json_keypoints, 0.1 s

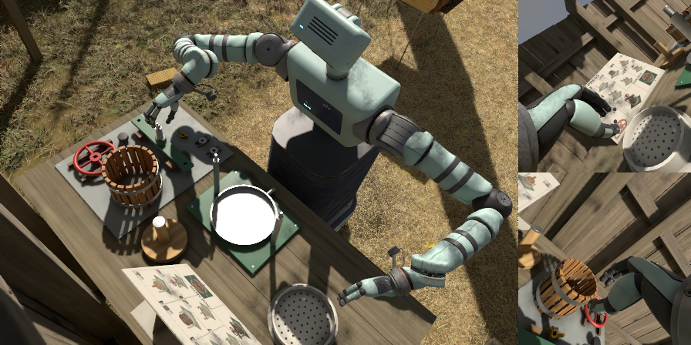R 551 -249 223, 37 -3 -93, 93 -7 37, 38, tips 13 15 104, 18 64 105, 3 65 105. L 498 434 147, 52 -23 -82, -75 34 -57, 24, tips 13 -20 105, 18 -57 106, 4 -57 105. Base. Camera 871 414 1042, -43 -36 -83, -73 68 8
{"right": {"points": [506.7, -245.8, 334.5, 523.9, -247.5, 212.3, 577.3, -251.3, 233.4], "thumb": [13.0, 14.5, 104.5], "index": [17.7, 64.2, 105.5], "middle": [3.5, 65.3, 105.2]}, "left": {"points": [435.3, 461.9, 245.2, 481.4, 441.2, 134.1, 514.6, 426.2, 159.6], "thumb": [12.9, -20.0, 104.7], "index": [17.6, -56.9, 105.6], "middle": [3.6, -57.2, 105.4]}, "base": [0.0, 0.0, 0.000]}

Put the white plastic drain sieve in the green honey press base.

{"right": {"points": [526.2, -233.6, 298.1, 561.6, -237.2, 181.2, 602.3, -240.8, 202.7], "thumb": [13.1, 19.8, 103.4], "index": [17.7, 60.7, 104.8], "middle": [3.4, 64.6, 105.3]}, "left": {"points": [441.9, 476.5, 196.4, 485.9, 449.0, 86.2, 514.6, 431.2, 109.8], "thumb": [12.8, -23.9, 103.2], "index": [17.7, -52.4, 104.6], "middle": [3.6, -54.7, 104.9]}, "base": [0.1, 0.0, 0.000]}
